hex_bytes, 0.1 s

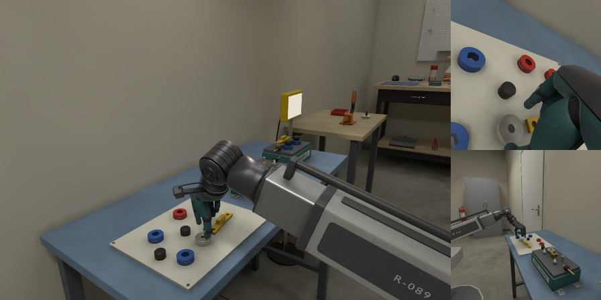R -66 403 649, 0 100 0, -36 0 93, 29, tips 15 14 122, 15 81 123, 6 36 87, -8 31 78, -18 32 70. Base. Camera 1255, -1 31 95, 100 2 0

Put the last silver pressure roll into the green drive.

7FD7F7867800800800B0A800800800800800800800800800800800800800800800800800800
